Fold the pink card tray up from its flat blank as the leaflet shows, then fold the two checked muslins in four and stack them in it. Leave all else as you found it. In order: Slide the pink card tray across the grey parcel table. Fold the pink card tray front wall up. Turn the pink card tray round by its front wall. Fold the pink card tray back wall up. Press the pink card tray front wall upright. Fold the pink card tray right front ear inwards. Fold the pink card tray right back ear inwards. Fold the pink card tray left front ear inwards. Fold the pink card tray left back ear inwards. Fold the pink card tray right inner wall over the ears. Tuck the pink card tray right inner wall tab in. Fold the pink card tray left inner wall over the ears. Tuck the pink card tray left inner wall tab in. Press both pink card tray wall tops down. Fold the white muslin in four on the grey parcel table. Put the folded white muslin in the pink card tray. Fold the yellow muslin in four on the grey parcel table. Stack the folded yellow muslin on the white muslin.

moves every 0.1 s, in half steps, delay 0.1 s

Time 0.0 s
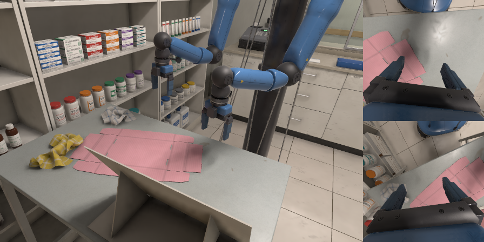C529 R482610512500600500571500430094e544574556 L538624446500600500571500430094e611572480

hold
B502497503
B508489510
B515478519
B522468527
B528461534
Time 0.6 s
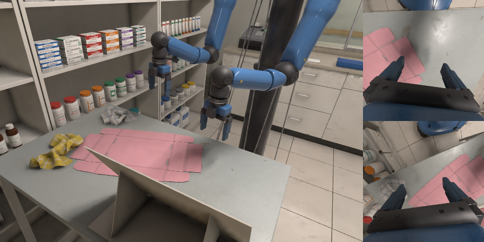C529 R475609507499600500575501434094e534574554 L535624444499600500575501434094e604572482

B532456538
B533454540
B532456539
B529461536
B524467531
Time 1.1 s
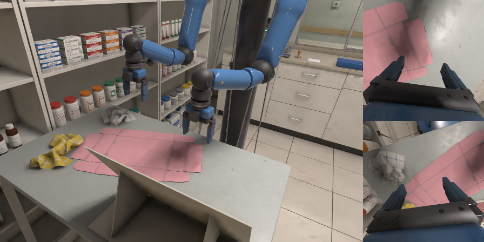C529 R450610490500600500584500446094e503574546 L518625437500600500584500446094e583572484

B517475523
B511485514
R506496502 B504495506
hold
hold
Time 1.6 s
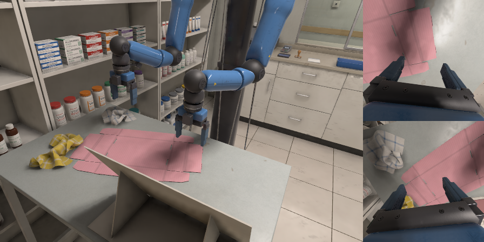C529 R444610483500600500587500450094e494574542 L515625434500600500587500450094e577572484

hold
hold
hold
hold
hold
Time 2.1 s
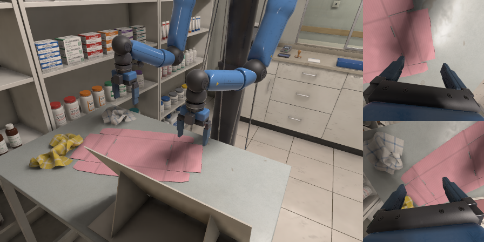C529 R444610484500600500587500450094e494574542 L515625434500600500587500450094e577572484

hold
L504498501
R503500500 L502500501
R500512500e500512500 L500512500e500512500
R497528500e500528500 L498528499e500528500
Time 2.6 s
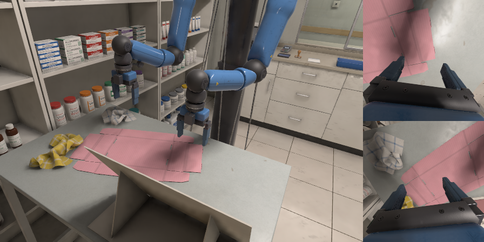C529 R445611483500600500587500450094e494575542 L516626434500600500587500450094e577573484

R497540500e500540500 L498540499e500538500
R500544500e502542501 L500544500e500540500
R502542501e502540501 L502542501e500540500
R502530501e498538499 L502530501e500538500
Re498522499 L500512500e500522500
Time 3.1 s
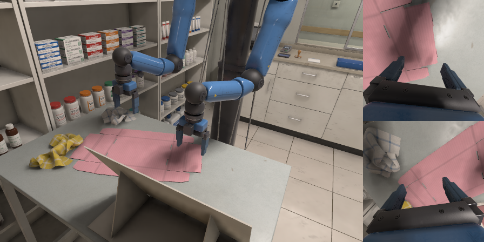C529 R445622484500600500587500450094e494586542 L515637434500600500587500450094e577584484

R500500500
hold
hold
hold
R501504496500492500500 L497502503500504500500
R502508491500484500495 L491504505500510500495
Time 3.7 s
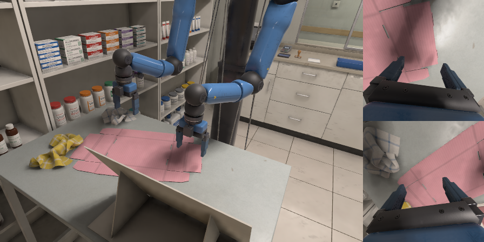C529 R445623484500600500587500451094e494587542 L515637434500600500586500450094e577584484

R502510486500476500500 L484504507500516500500
R501512483500468500492 L481506510500520500492
R501514483500464500500 L480506509500520500500
R503514481500466500497 L480504509500520500496
R503516481500466500500 L481504510500522500500
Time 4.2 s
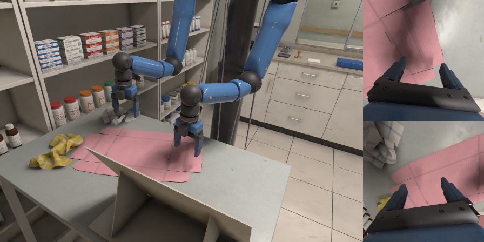C529 R445626479500600500597500477083e493586540 L510639436500600500577500436082e574583484

R503514481500466500496 L481506510500522500497
R503514481500466500500 L480506509500520500500
R503514481499464502497 L478506511500520500497
R501514483499464502500 L478506511500522500500
R501514483500466500497 L480506509500522500496
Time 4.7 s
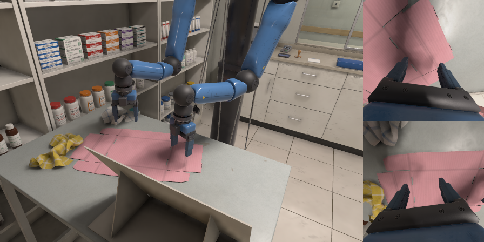C529 R446630474500600500599500511076e492586537 L505640439501600500562500421076e571582483

R503514481498466499500 L481506510502520501500
R503514481498466499497 L481504510500520503497
R503514481500466500500 L480504509500522500500
R503514481500466500496 L478506511500522500497
R501514483500466500500 L480506512500520500500
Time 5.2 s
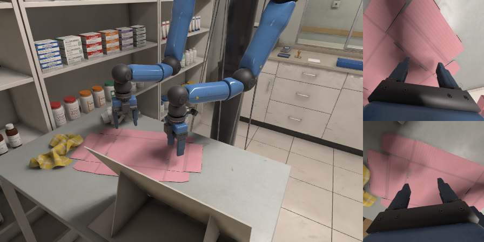C529 R446635468500600500589500546066e491585534 L498642442500600500542500409066e567580483

R501514483500466500497 L481506510500520500496
R503514481500466500500 L480506509500520500500
R503514481499466502497 L480506509500520500497
R503514481499464502500 L480504509500522500500
R501512483500464500497 L481504510500522500497
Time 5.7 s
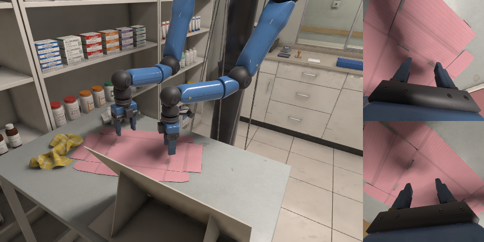C529 R447639463500600500571500571060e490584530 L493644444500600500525500403059e562578482

R501514483500466500500 L480506512499520502500
R503514481500466500496 L478506511499520502496
R503514481500466500500 L480504509500520500500
R503514481500466500497 L480506509500522500497
R503514481500466500500 L481506510500522500500
